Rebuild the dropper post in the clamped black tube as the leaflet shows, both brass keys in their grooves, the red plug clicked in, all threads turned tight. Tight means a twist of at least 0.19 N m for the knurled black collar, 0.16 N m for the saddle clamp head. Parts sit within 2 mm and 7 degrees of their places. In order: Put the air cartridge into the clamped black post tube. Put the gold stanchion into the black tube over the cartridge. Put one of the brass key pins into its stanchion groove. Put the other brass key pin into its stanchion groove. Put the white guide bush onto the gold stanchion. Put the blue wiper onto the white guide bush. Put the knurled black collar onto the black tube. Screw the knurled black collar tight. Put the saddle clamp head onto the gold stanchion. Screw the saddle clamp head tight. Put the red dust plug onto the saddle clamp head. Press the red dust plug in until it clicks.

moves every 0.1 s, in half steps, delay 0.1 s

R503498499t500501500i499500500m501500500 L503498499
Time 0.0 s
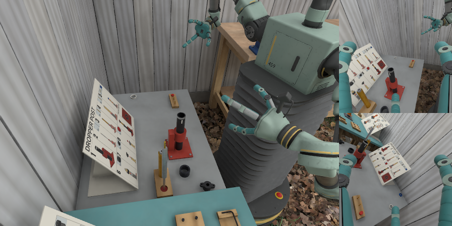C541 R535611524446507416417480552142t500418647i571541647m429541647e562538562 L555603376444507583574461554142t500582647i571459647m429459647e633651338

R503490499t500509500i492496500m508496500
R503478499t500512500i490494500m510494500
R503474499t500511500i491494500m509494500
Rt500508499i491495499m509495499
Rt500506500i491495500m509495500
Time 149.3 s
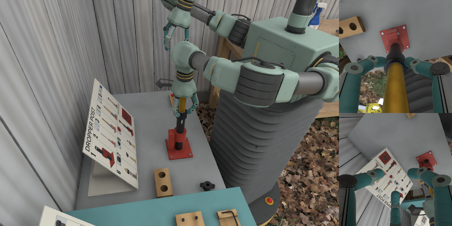C541 R503597466471595492556511418050t500467646i529516646m471516646e507568533 L515640414500600500458500591038t500527646i523487646m477487647e553570355

L503500499500654500500
L503500499500654500500
L503500499500652500500e499494504
L503500499500640500500
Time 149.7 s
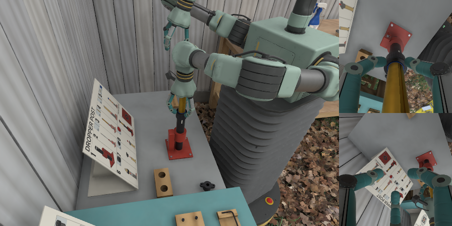C541 R503597466471595492556511418050t500467646i529516646m471516646e507568533 L515640413500600500548500588038t500527646i524487646m477487647e554566356

L503500499500620500500
L503500499500598500500
L503500499500578500500i486512493m518507492
L503500499500566500500
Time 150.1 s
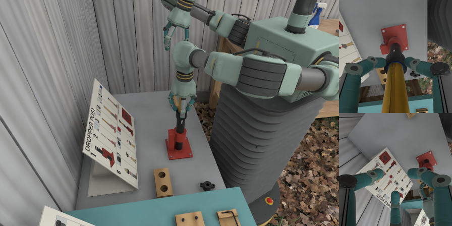C541 R503597466471595492556511418050t500467646i529516646m471516646e507568533 L515640413500600500591500542038t500527646i522485646m475489647e554565357

L503500499500558500500i488515493m519504492
L503502499500546500500
hold
Li488516493m518503494
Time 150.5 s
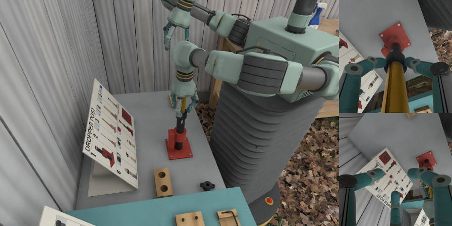C541 R504597466471595492556511418050t500467646i529516646m471516646e507568533 L515640413500600500599500516037t500527646i522485646m477489646e554564357

Lt500493498i491505497m509504497
Lt500496499i490505497m509505497
Lt500495499i489505496m511505496
L506510499500504500500t500494498i488506495m512506495
L506510499500514500500t500493497i487506494m513506494
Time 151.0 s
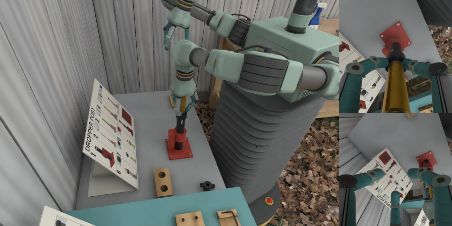C541 R504597466471595492556511418050t500467646i529516646m471516646e507568533 L515639413500600500599500510029t500522644i521489645m480490645e554563357

L506510499500524500500t500492497i486507494m514507494
L506510499499532497500i486508493m516507493
L504510498499534497500t500491496i485509492m517507492
L505510496501528498500t500490496i485510492m519508492
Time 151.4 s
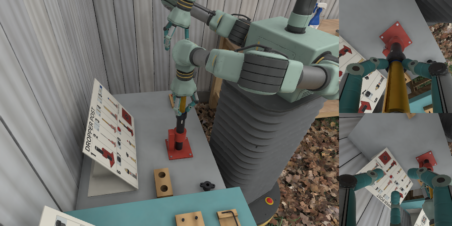C541 R504597467471595492556511418050t500467646i529516646m471516646e507568533 L515639414499600500600501503029t500522644i519488645m478491645e554563357

Lt500489495i484511491m520508491
L505510496500508500500t500488495i484512491m521508490
Lt500487495i483513490m522509490
Lt500487494i482513489m523509489
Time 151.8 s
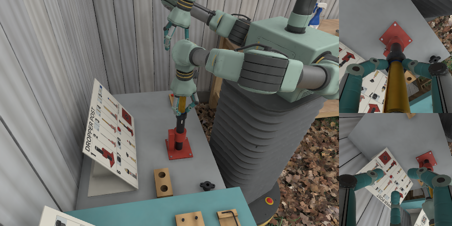C541 R504597467471595492556511418050t500467646i529516646m471516646e507568533 L515639414500600500599500490029t500522644i518487645m478491645e554563358

Lt500486494i481514488m524510488
Lt500485493i480514487m525510487
Lt500484492i479515486m526511486
Lt500486494i481513489m523510488
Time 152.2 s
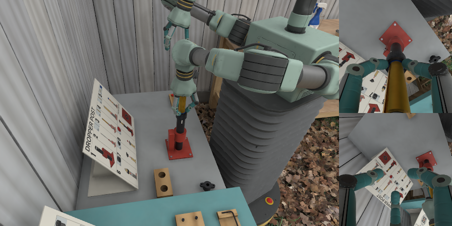C541 R504597467471595492556511418050t500467646i529516646m471516646e507568533 L515639414500600500599500490029t500522644i518487645m478491645e554563358

Lt500496498i492507495m512503495
Lt500507502i505500501m499496501
Lt500511503i510497502m494493502
Lt500512503i512496502m493491502
Lt500514504i511496503m492490503
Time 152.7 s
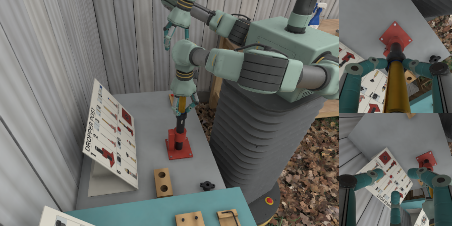C541 R504597466471595492556511418050t500467646i529516646m471516646e507568533 L515639414500600500599500489035t500523644i523486646m476488645e554563358

Lt500515504i504498501m497496501
Lt500517504i500499500m499500500
L509508497500490500500t500518505i498501500m501502500
L509508497500472500500t500519505
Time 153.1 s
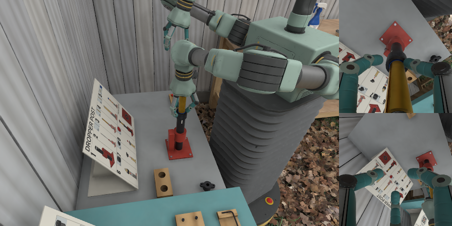C541 R503597467471595492556511418050t500467646i529516646m471516646e507568533 L514639414500600500599500489046t500525643i529483647m471483647e554563358

L509508497500442500500t500520506i499501500
L504502498499410502500t500504501
L504498501499386502500t500492499
L503498502500372500500t500490498
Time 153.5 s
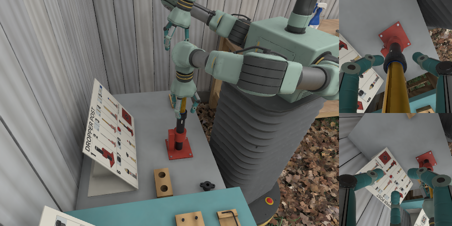C541 R504597466471595492556511418050t500467646i529516646m471516646e507568533 L515640413500600500598500521055t500542649i528484647m472484647e554564357

L503498502500380500500t500493498
L503498499500398500500
L504498498500426500500
hold
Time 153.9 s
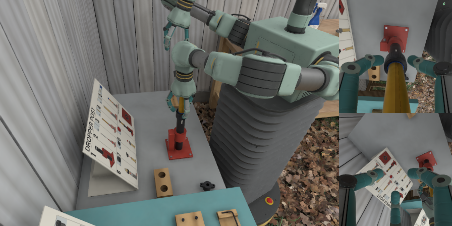C541 R503597466471595492556511418050t500467646i529516646m471516646e507568533 L515640413501600500571500570049t500533647i528484647m472484647e554565357

hold
hold
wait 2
Lt500496500i495503499m505503499
hold
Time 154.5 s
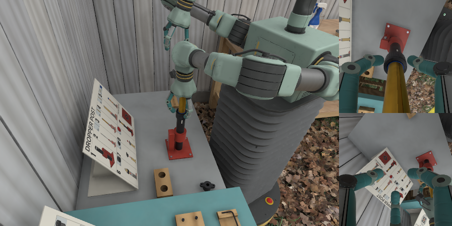C541 R503597466471595492556511418050t500467646i529516646m471516646e507568533 L515640413501600500557500582049t500533646i528484647m472484647e554566357

Lt500496500i495503500m505503500
Lt500496500i500499500m504502500
Lt500499500i499501500m501500500
Lt500495498i492505497m507504497
Lt500490496i485509494m513508494
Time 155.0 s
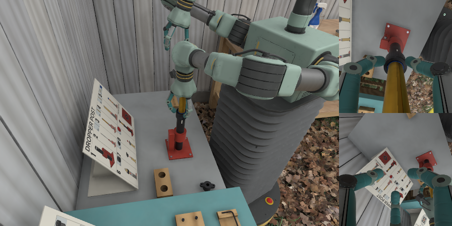C541 R504597466471595492556511418050t500467646i529516646m471516646e507568533 L515640413501600500557500582040t500528647i525486647m476486647e554565357

Lt500489496i484509493m515509493
L503500499t500488496i483509493m516509493
L503502499
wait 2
L503502499499512502500t500482492i477514487m523513488
L503502499500526500500t500478490i473516484m527516484
L503502499500540500500i472517484
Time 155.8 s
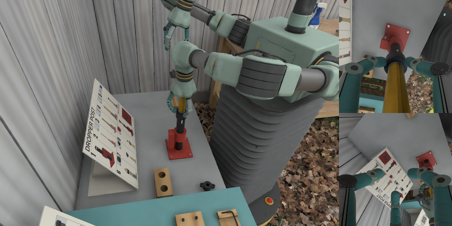C541 R504597466471595492556511418050t500467646i529516646m471516646e507568533 L515640413501600500558500582037t500527646i523486646m477487646e554566357

L503506499500548500500t500480491i476515486m525514486
L506508502500550500500m525512486
L507508500500546500500i478515486m527511485
L507508500500534500500
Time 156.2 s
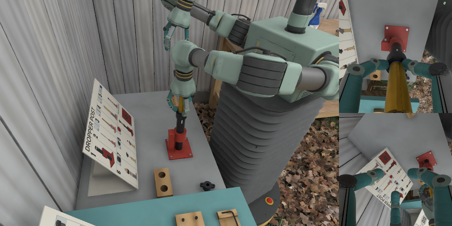C541 R503597467471595492556511418050t500467646i529516646m471516646e507568533 L515639413500600500574500567029t500522644i517487644m477492645e554564357

hold
hold
hold
hold
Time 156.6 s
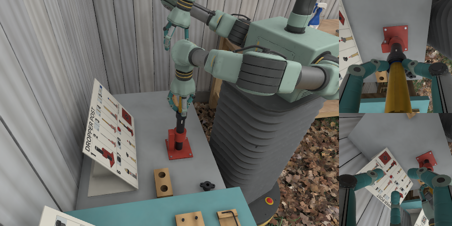C541 R503597467471595492556511418050t500467646i529516646m471516646e507568533 L514639414500600499582501557028t500522644i515487644m476492645e554564358

Li481515487m528512486
Lt500491496i489510492m520508491
Lt500504501i504502500m505499499
Lt500513502i515495502m493492501
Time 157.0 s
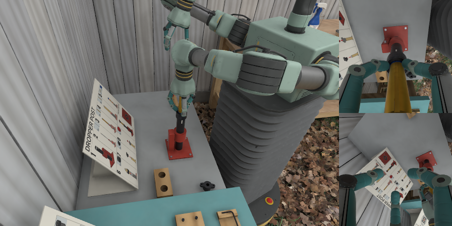C541 R503597467471595492556511418050t500467646i529516646m471516646e507568533 L514639414500600499582501557028t500522644i515487644m476492645e554564358

Lt500515503i517494503m491491502
L509508497501504498500t500518504i518494503m490490503
Lt500519505i507497501m496493501
Lt500521505i501500500m500497500
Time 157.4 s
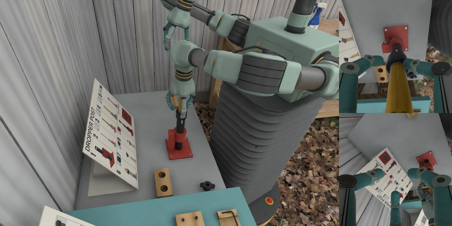C541 R503597466471595492556511418050t500467646i529516646m471516646e507568533 L514640414500600500583500556047t500524643i530482647m468485647e554564357

L513504499t500523505
L513490499t500525505
L510468500m501501500
L503426499t500496500e509466504
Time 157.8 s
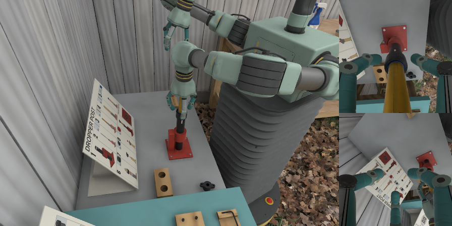C541 R504597466471595492556511418050t500467646i529516646m471516646e507568533 L515640413501600500583499555062t500544648i532482647m468481647e554564357

L500394500t500488499e517444507
L502372501
L505362496501500503500t500494499
L520382477500502510500
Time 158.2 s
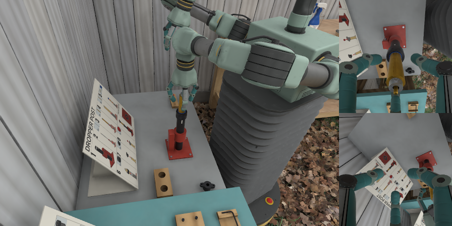C541 R503597466471595492556511418050t500467646i529516646m471516646e507568533 L515627413500600500583500555057t500538647i531482647m469482647e557557358

L535418451499504519500
L554480420499506531500
L568534399498508539500
L575576393496508538500
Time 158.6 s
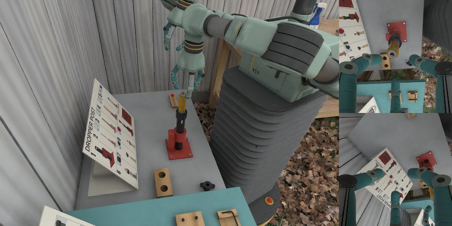C541 R503597467471595492556511418050t500467646i529516646m471516646e507568533 L518612410494600500584505554056t500536647i531482647m469482647e565547351

L574598398495508533500
L564608413493508522500
L556612424489508512500
L548614436486508503500
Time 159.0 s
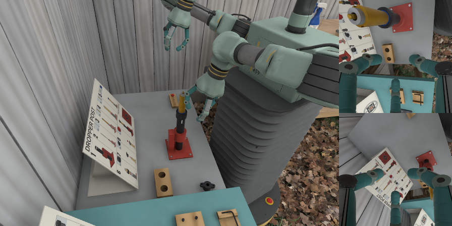C541 R504597466471595492556511418050t500467646i529516646m471516646e507568533 L528623393474597498583523550056t500536647i531482647m469482647e576553332

L542616441486506495500
L539616446486506493500
L536618447485504490500
L535616449485506490500
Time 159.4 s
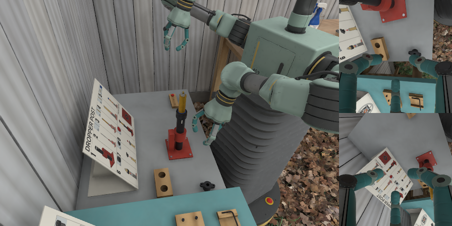C541 R503597467471595492556511418050t500467646i529516646m471516646e507568534 L535644381473596492585528545056t500536647i531482647m469482647e577562326

L535616449485506490500
L534614450485506490500
L534610453487504491500
L530592460488504492500
